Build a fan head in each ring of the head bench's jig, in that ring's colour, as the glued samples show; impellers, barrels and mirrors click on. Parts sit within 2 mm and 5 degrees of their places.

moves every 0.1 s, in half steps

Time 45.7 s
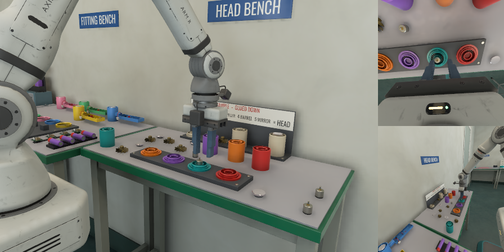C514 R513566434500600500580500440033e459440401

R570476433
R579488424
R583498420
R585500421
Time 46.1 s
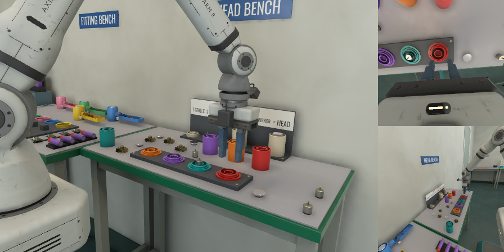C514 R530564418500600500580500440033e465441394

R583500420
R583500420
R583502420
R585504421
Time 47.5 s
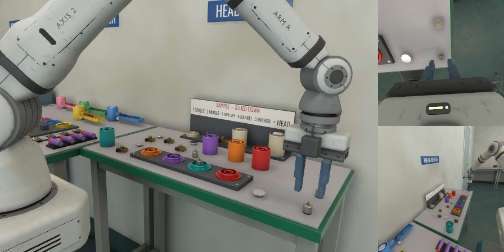C514 R563568386500600500580500440033e488456380

hold
R501516498
R502530497
R501536498
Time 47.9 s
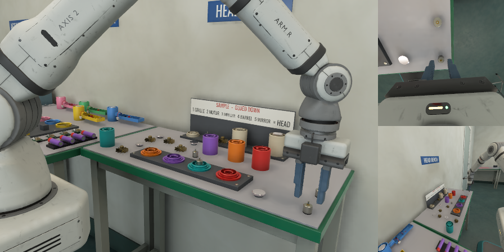C514 R564572385500600500580500440033e490457380

R500530500
R498522499
R500512500500500500467
hold
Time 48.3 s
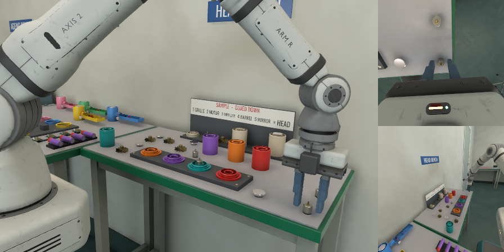C514 R564576385500600500580500440033e492459380

R501500503
hold
hold
hold
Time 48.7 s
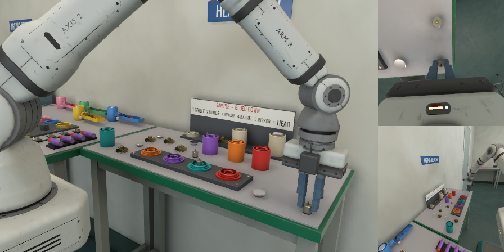C514 R564576386500600500580500440016e492459380

R500498500
R499488502
R494478506
R476470523
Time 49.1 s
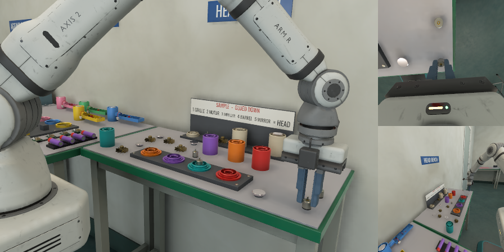C514 R563574386500600500580500440016e490458380

R459470543
R444474559
R437480567
R434484567
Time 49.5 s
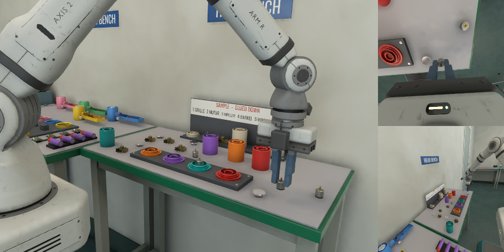C514 R551569399500600499580499440016e482451385

R434486567
R435486570
R435488570
R433492569
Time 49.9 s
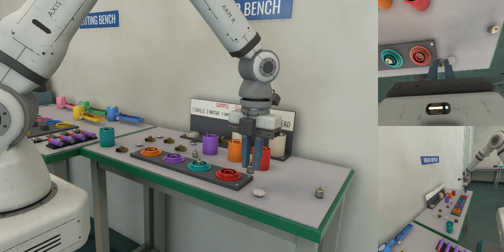C514 R539566412500600499580499440016e473445391

R436496564
R452500550
R470506533
R486510515
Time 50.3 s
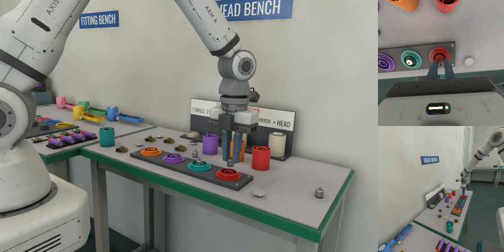C514 R528567423500600500580500440016e468443396

R495508504
R500504500
hold
R500500500
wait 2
R498508499
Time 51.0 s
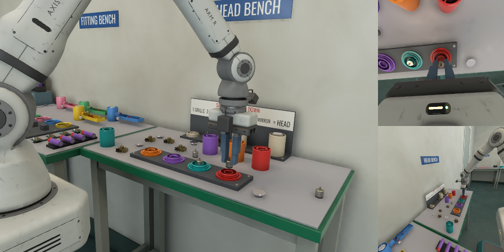C514 R528568424500600500580500440016e468444396

R498516499
R498518499
R500514500
R500512500
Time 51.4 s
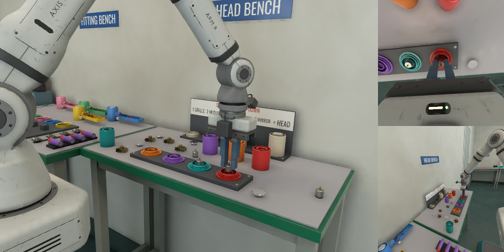C514 R528571424500600500580500440016e470445397

R500512500
R500508500
R500506500500500500514
hold
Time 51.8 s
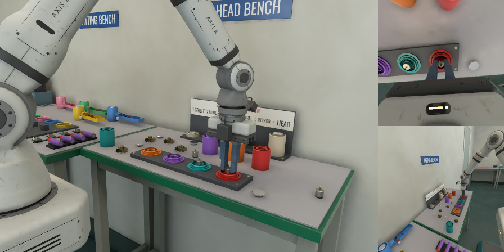C514 R528573424500600500580500440016e471446398

hold
hold
hold
hold
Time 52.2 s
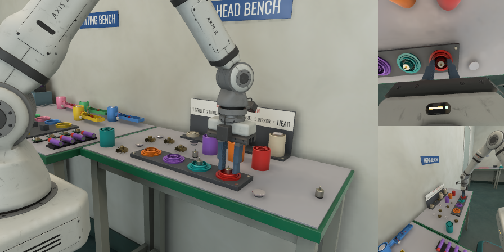C514 R528573424500600500580500440030e471446398

R500482500
R504466498
R525456490
R551460480
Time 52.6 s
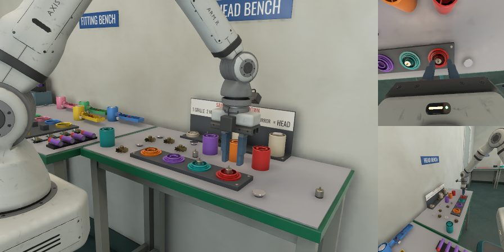C514 R531566422500600500580500440030e469444396

R575474471
R588488466
R594498463
R596500461
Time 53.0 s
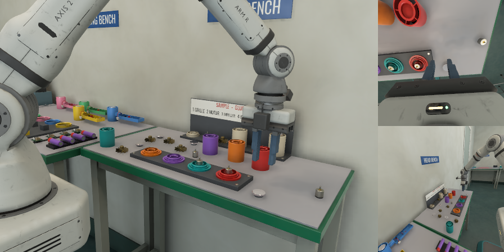C514 R549564415499600500580500440030e477449393

R593502462
R593502462
R593506462
R589510464
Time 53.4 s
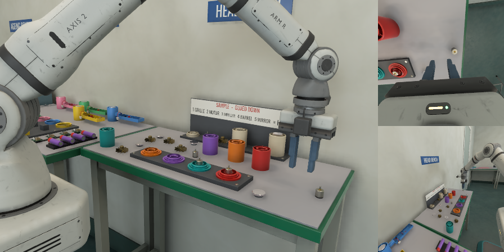C514 R569564407499600500580500440030e489458390

R568516472
R541518483
R519514493
R506510499
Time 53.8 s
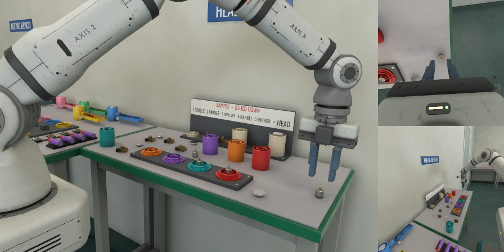C514 R577568403500600500580500440030e496466388

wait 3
R500500500
hold
hold
R501516498
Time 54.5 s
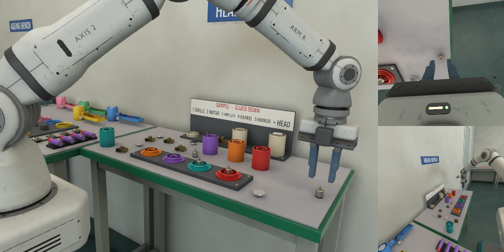C514 R577568403500600500580500440030e496466388

R501530498
R500536500
R498532499
R498522499
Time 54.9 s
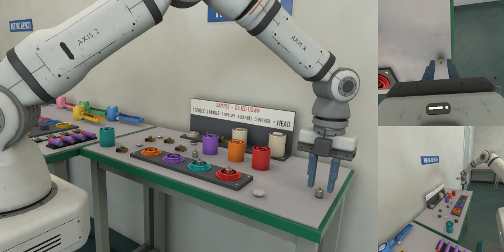C514 R577575403500600500580500440030e499469389

R500512500500500500470
hold
R502502501
R502500501
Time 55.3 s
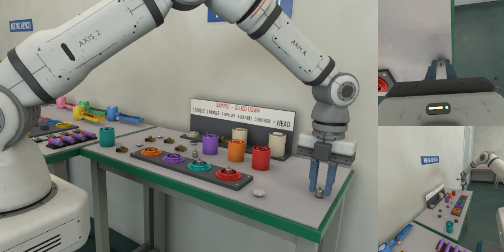C514 R577576403500600500580500440022e499470389

hold
hold
R498498499
R497486501
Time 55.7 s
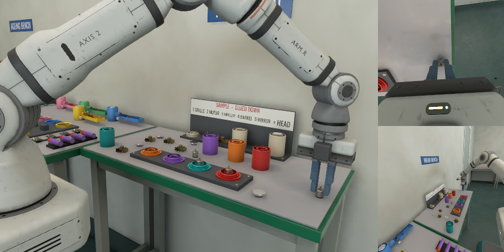C514 R577576403500600500580500440016e499470389

R496472502
R478456512
R457446523
R435450535
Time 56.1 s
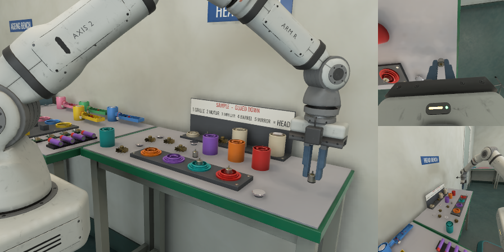C514 R573568406500600500580500440016e494463390

R420464544
R411480548
R408486548
R408492548
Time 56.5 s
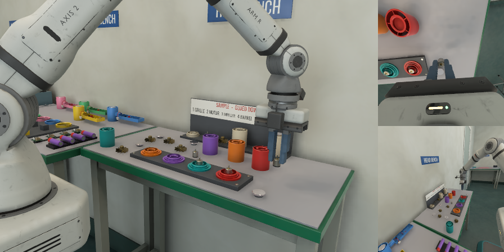C514 R555563416500600500580499440016e481452393

R407496550
R407500550
R407500550
R410498549
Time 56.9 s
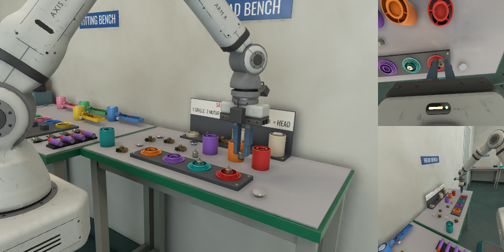C514 R533563428500600500580500440016e470445397

R410498549
R408500548
R407500550
R407500550
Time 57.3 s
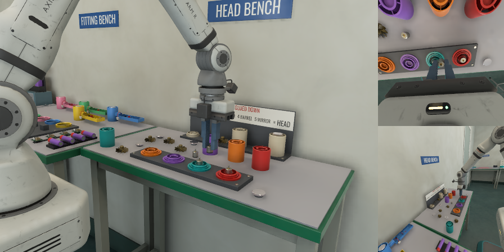C514 R514563438500600500580500440016e459440400

R407502550
R410506549
R414510547
R435514535
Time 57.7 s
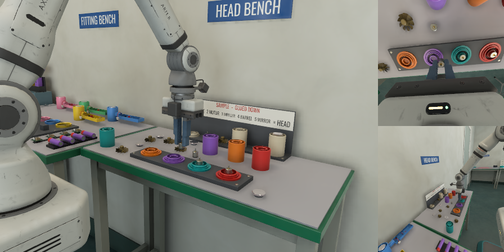C514 R495564449500600500580500440016e451438404

R458518521
R482516510
R495510504
R500504500
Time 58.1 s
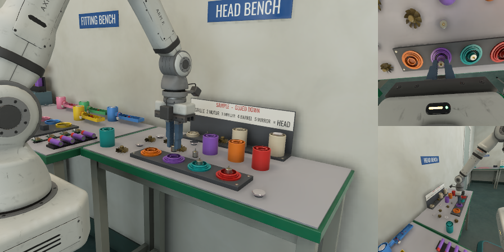C514 R491567451500600500580500440016e450438407

hold
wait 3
R500508500
R498516499
R498518499
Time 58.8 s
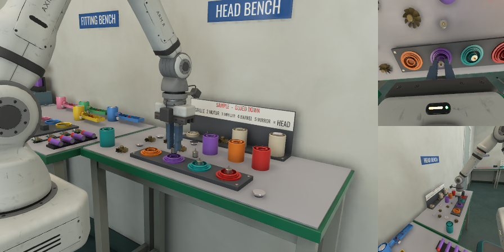C514 R491569451500600500580500440016e451439408

R501516498
R501514498
R500512500
R500508500
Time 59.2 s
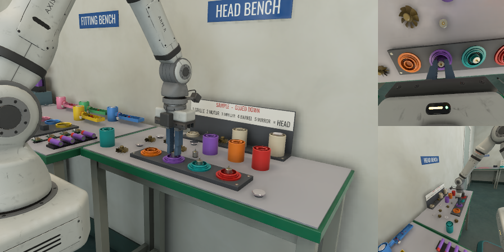C514 R491572450500600500580500440016e452440409

R498506499500500500514
hold
hold
R500500500
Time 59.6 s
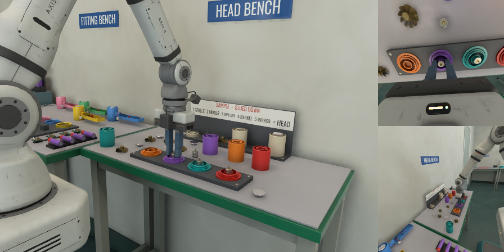C514 R491573450500600500580500440026e453441410

hold
hold
hold
hold
R500482500
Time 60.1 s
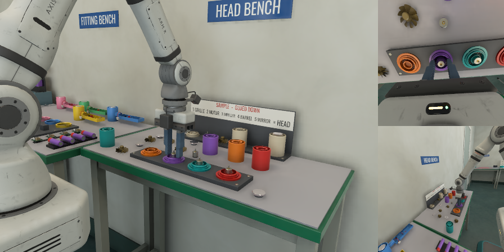C514 R491573450500600500580500440030e453441410

R504466505
R522460521
R543466541
R561482560
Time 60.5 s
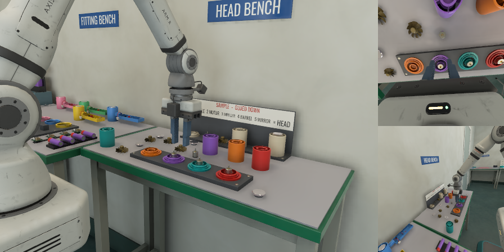C514 R497565456500600500580500440030e452440409

R567496566
R554510553
R534516533
R515514514
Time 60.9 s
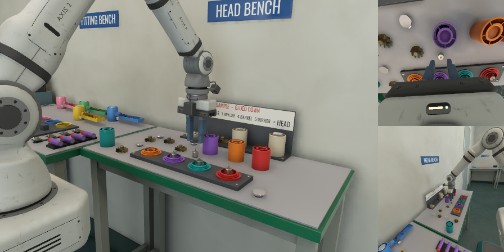C514 R507567466499600500580500440030e459446416

R504510505
R500504500
hold
hold
R500500500
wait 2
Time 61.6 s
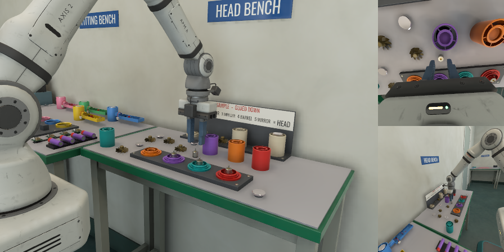C514 R507568466500600500580500440030e460447417

R498516499
R497532498
R498536499
R498530499
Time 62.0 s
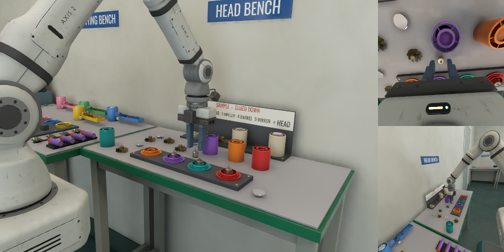C514 R507574466500600500580500440030e462449419

R498520499
R500512500500500500470
R502504501
R502502501
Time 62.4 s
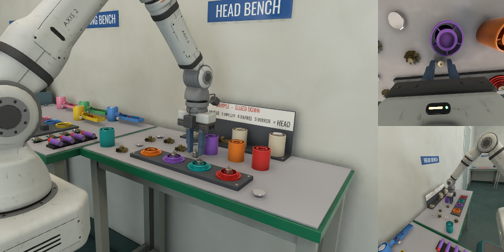C514 R507577466500600500580500440028e463451420

hold
hold
hold
R500498500
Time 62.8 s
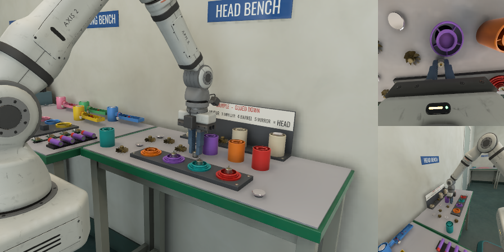C514 R507577466500600500580500440016e463451420

R498486499
R491474499
R464466496
R437464495
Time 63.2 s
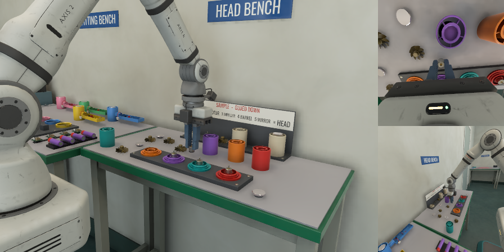C514 R502571466500600500580500440016e460448418

R415466496
R404472494
R398480493
R401486492
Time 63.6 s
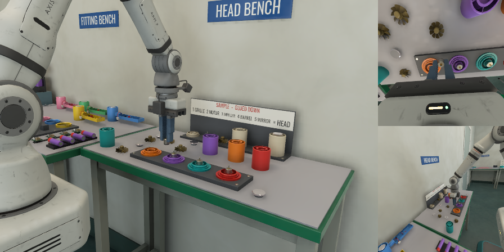C514 R482566465500600500580500440016e447440413

R423496494
R453504496
R479508499
R493508500500500500500
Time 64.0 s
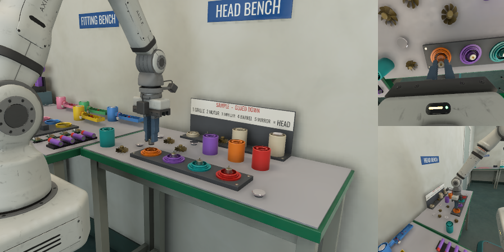C514 R473567464500600500580500440016e442438412

hold
R500502500
hold
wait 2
R500508500
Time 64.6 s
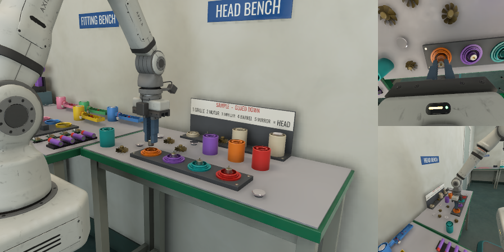C514 R473567464500600500580500440016e442438412

R500516500
R500518500
R501516498
R501514498
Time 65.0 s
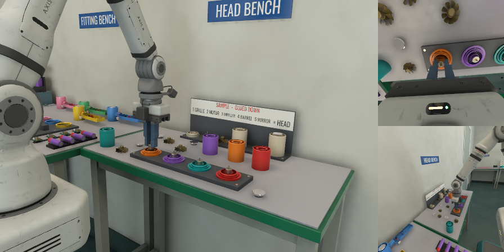C514 R473571464500600500580500440016e443440415

R500512500
R500508500
R500506500500500500514
hold
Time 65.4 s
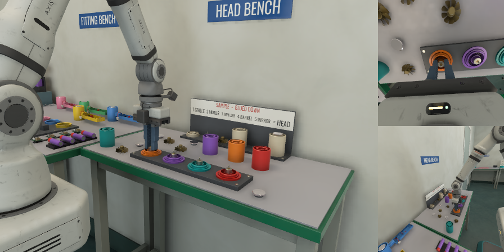C514 R473573464500600500580500440018e444440416

hold
hold
hold
hold
R498484499
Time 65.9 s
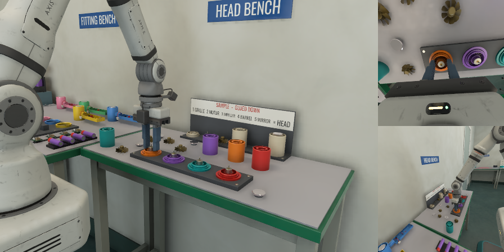C514 R473573464500600500580500440030e444441416

R496466500
R480452509
R460452518
R437466529
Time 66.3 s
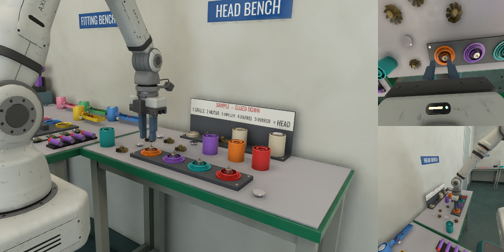C514 R469565466500600500580500440030e439437411

R419486534
R413506537
R419520534
R446530522
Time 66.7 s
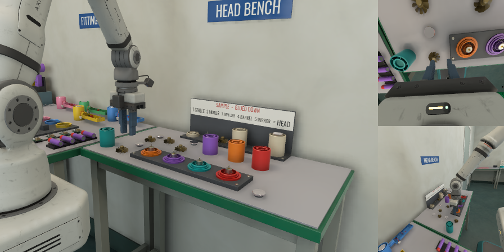C514 R452565473500600500580500440030e432437414

R473532513
R491524504
R497514501
hold
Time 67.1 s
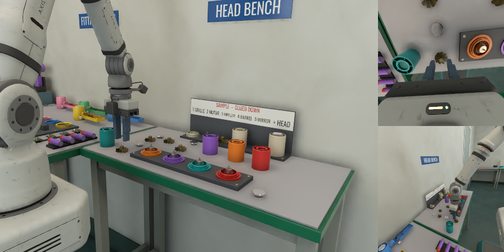C514 R448570475500600500580500440030e432439419

hold
hold
hold
hold
R499512497
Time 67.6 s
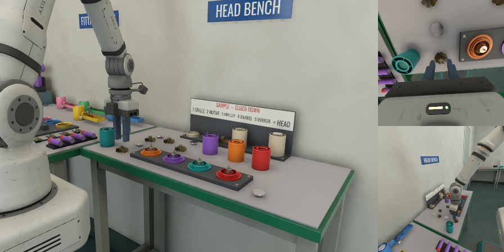C514 R448570475500600500580500440030e432439419

R498524496
R498528496
R498522499
R500516500
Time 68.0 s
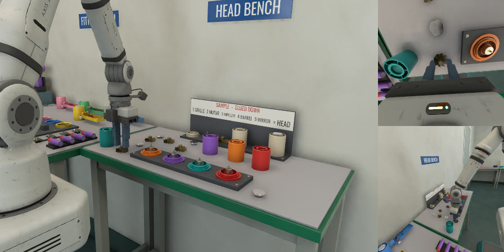C514 R448575474500600500580500440030e433441422

R500510500500500500470
R502504501
hold
hold
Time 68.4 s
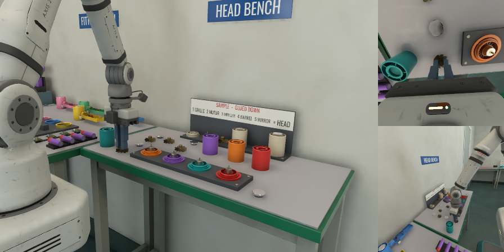C514 R448576474500600500580500440012e433442423

hold
hold
R500498500
R502488501
R506476499
